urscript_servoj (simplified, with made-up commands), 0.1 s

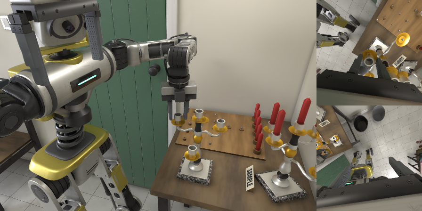R joints 164 40 -116 98 -33 109 -125, 286 -187 533, 0 0 -100, 0 -100 0, 110. L joints 87 53 -78 131 -85 98 -163, 322 175 232, 0 0 -100, 87 49 0, 40. Torso joints 456. Base. Camera 571 -433 648, -41 77 -50, 89 45 -3
right: servoj([2.8639, 0.6966, -2.0190, 1.7093, -0.5757, 1.9071, -2.1796])
right: rq_move(0)
left: servoj([1.5245, 0.9300, -1.3633, 2.2861, -1.4778, 1.7175, -2.8381])
left: rq_move(163)
set_torso([0.456])
set_base([0.000, 0.000, 0.0000])

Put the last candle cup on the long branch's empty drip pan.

left: servoj([1.5775, 0.9419, -1.3205, 2.2624, -1.4012, 1.7635, -2.7467])
set_base([0.000, 0.000, 0.0001])
